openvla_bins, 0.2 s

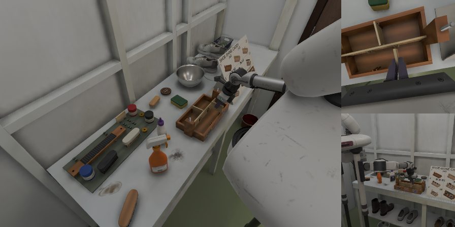R 257 -43 1035, -23 55 81, 60 -58 56, 5. Base. Camera 795, -3 -71 -70

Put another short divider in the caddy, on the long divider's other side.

125 128 131 128 128 128 0 128 128 128
